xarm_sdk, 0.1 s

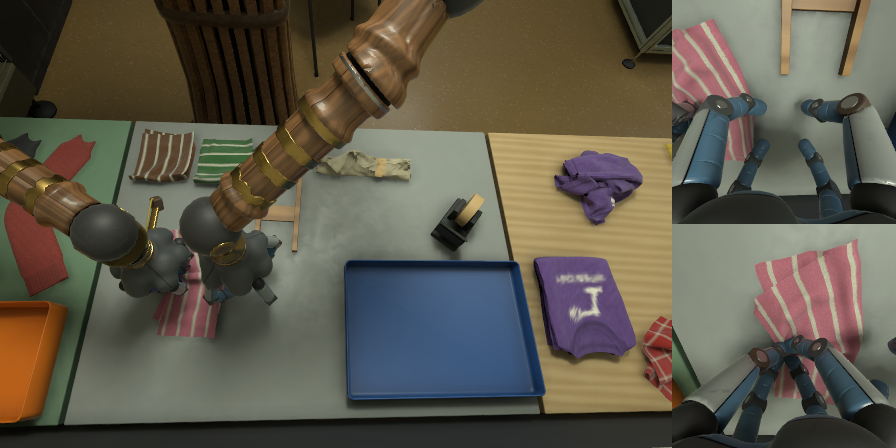R 706 -31 21, -1 -1 -100, 71 70 -2, 0, tips 0 -6 181, 13 -1 179, 0 13 180, -14 2 180. L 709 134 52, 0 2 -100, -70 71 1, 73, tips 0 47 179, 46 0 179, 0 -46 178, -46 0 179. Base. Camera 890 266 800, -37 7 -93, 1 100 7
right.set_servo_cartesian([705.6, -30.5, 20.7, -179.0, 0.0, 134.6])
right.set_gripper_position(0)
right.move_thumb(0.0, -6.1, 181.2)
right.move_index(12.9, -0.6, 179.5)
right.move_middle(-0.4, 12.9, 179.8)
right.move_ring(-13.6, 2.2, 180.5)
left.set_servo_cartesian([709.5, 133.6, 52.3, 179.3, 0.8, -135.5])
left.set_gripper_position(318)
left.move_thumb(0.0, 46.6, 178.6)
left.move_index(46.3, -0.3, 178.5)
left.move_middle(0.2, -46.2, 178.2)
left.move_ring(-46.3, 0.0, 178.6)
base.move(0.0, 0.0, 0.0)

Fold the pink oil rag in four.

right.set_servo_cartesian([705.3, -27.6, 16.8, -178.9, -0.1, 134.7])
right.move_thumb(0.0, 22.7, 162.3)
right.move_index(-22.9, 0.3, 153.3)
right.move_middle(0.0, -22.6, 153.2)
right.move_ring(24.6, -0.1, 152.4)
left.set_servo_cartesian([709.5, 133.7, 52.3, 179.3, 0.8, -135.5])
left.move_thumb(0.0, 46.3, 178.6)
left.move_index(46.4, -0.3, 178.5)
left.move_middle(0.2, -46.3, 178.1)
left.move_ring(-46.4, 0.0, 178.6)
